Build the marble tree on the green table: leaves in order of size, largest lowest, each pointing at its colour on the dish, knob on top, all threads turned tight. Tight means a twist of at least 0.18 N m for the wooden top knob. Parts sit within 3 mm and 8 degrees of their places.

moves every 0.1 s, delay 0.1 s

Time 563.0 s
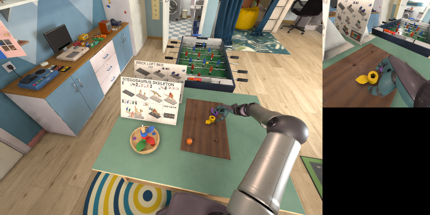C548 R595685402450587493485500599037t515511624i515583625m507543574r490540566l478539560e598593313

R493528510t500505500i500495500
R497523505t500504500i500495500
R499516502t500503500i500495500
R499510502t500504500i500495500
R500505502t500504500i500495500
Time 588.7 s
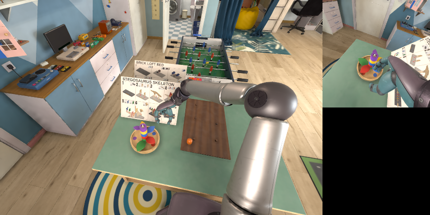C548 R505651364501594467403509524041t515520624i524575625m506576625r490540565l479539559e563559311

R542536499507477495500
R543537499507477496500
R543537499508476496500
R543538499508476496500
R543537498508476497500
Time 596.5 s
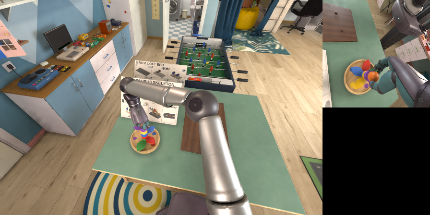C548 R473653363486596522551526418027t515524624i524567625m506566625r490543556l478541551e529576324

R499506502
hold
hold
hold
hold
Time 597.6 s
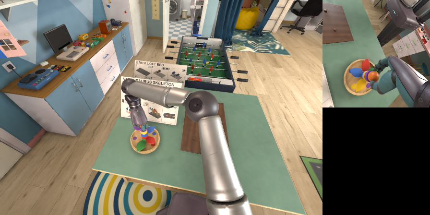C548 R473655363491596525536526410027t515525624i523567625m505566625r490543556l478541551e530577324

R495503502500569500500
R495503503499573500500
R495503504499574501500
R495503504499574501500
R496503505500574501500
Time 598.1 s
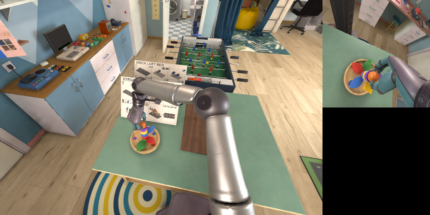C548 R473655363515596522447527420027t515524624i523567625m506566625r490543556l478541551e536573323

R496503505500574500500
R497503505500574500500
R498503506500574501500
R499503505500573501500
R500503505500572501500
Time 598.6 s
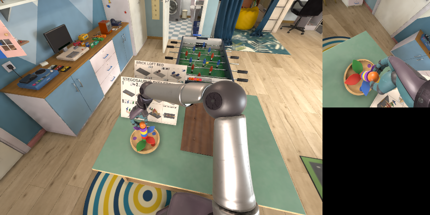C548 R472655364527596499404527505027t515523624i523566625m506565625r490543556l478541551e538560314

R501503505500569500500t501521495i499492498
R501503504501567500500
R501503504501566500500
R502503503501565500500
R502503503501565500500
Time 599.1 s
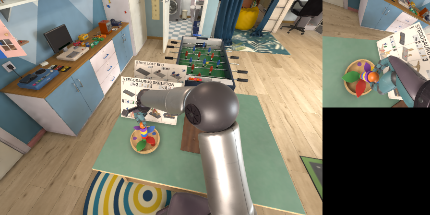C548 R473655365516596479442527577027t513523624i523565625m505565624r490543556l478541551e523550299

R503503502500565500500
R503503501500566499500t504522494
R502503501500568499500
R502502500500571499500
R502502499501573499500
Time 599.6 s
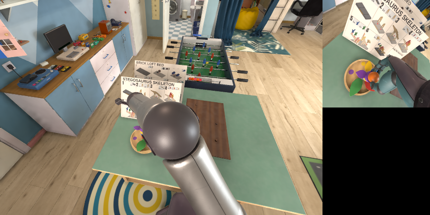C548 R473655365492596474526527593027t513523624i523565625m505566625r490543556l478541551e503551287

R501502498500573499500
R500503498500573498500e468526495
R499503498499573499500
R498503497499574499500t505522494
R498503497499574499500
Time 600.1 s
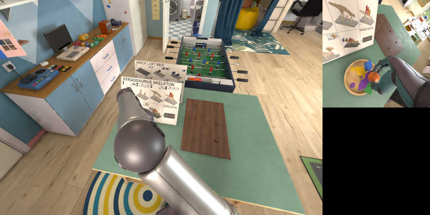C548 R474655364473596496595527517027t513524624i523566625m505566625r490543556l478541551e489562285

R497503498499572499500t504516496i499494498m501492497
R497503498499564499500t501505499i500498499m500497499
R497503499499553499500t499499500i500501500m500501500
R497503500499535500500t500496500i500502500m499503500
R498502500499519500500t500495500i500504500m500505500
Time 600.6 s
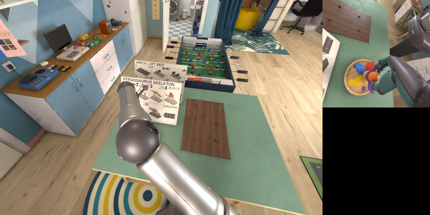C548 R474655364481596518572526435030t512523624i523568625m506568625r490543556l478541551e486572293

R498502501t502492500i500509500m500509500r500498504l500500503
Rt502496500m501507500l500499503
Rr500498507l501498506
Rr500500504l500499504
R499502502500492500500r500500504
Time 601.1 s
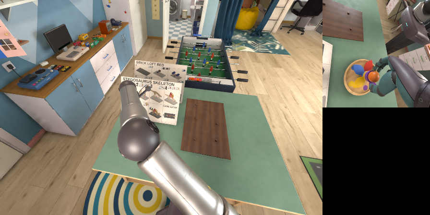C548 R474655363483597520564526428045t514516624i523577625m506577625r490541560l478540555e486573294

R499502502500480500500l500500502
R500502503500464500500r500500502
R500501503500449500500r500500502
R500501504500438500500r500499501l501500501
R500501505500432499500r500499501e505471472
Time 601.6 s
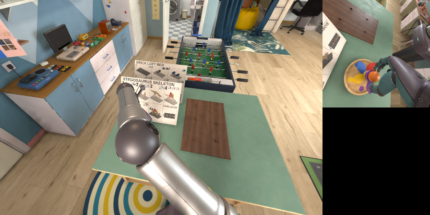C548 R474656364476596511587527459046t514517624i523577625m506577625r490541565l478540559e486570291

R499502505500430499500e509469473
R499502505500430499500e515468476
R497502504500430499500
R497501504500430500500
R496501504500430500500
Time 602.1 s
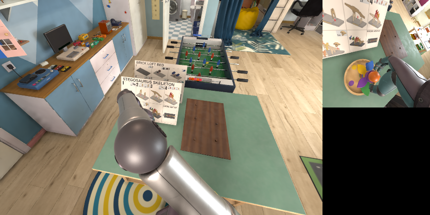C548 R474656364477596486583526550046t514517624i523577625m506577625r490540566l479540559e490560284

R496501503500430500500
R495502502501430500500
R495502502501429500500
R495501501501429500500
R495501501500430500500
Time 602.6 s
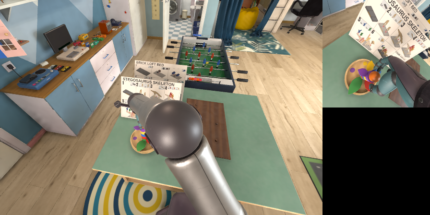C548 R473656364499596474504526596046t515517624i523577625m506577625r490540566l479540559e505551287

R495500500500430500500
R496501500500430500500
R496501500500430501500
R497501499500430501500
R498501498499430501500
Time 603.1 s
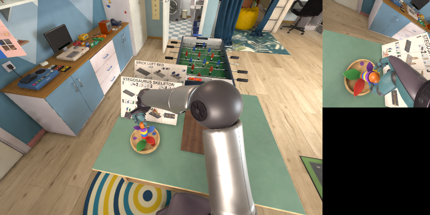C548 R472656364522596485422527557046t515517624i523577625m506577625r490540566l479540559e526550301

R499501498499430501500
R500501498499429501500
R500502499499429501500
R501502499499430500500t500504500i501496500m500496500
R501502499499430500500
